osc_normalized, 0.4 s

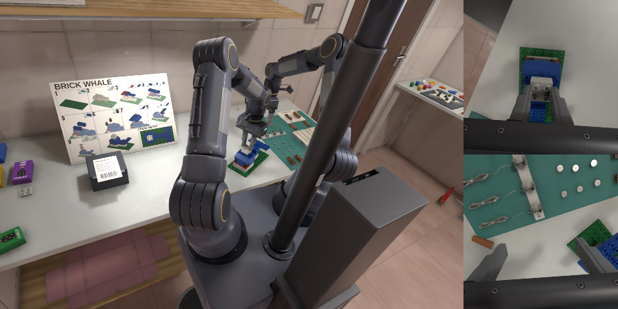R 541 -330 922, 0 0 -100, -97 23 0, 97. L 392 -153 914, 0 0 -100, 90 44 0, 25. Base. Camera -280 375 1551, 64 -44 -63, -47 -87 13

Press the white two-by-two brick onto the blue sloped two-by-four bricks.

[0.000, 0.000, 0.000, 0.000, 0.000, 0.000, -0.77, -0.007, 0.007, -0.018, 0.000, 0.000, 0.000, 0.79, 0.000, 0.000, 0.000]
